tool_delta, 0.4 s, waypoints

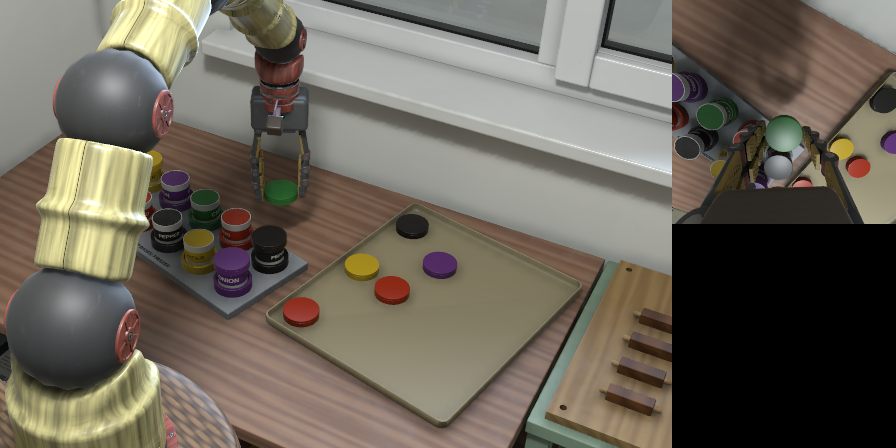R -72 1000 1426, 0 100 -1, 100 0 -1, 57. Base. Camera 1117, 1 60 80, 100 -2 0

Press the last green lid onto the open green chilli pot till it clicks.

R516403497501500500491 B500500500
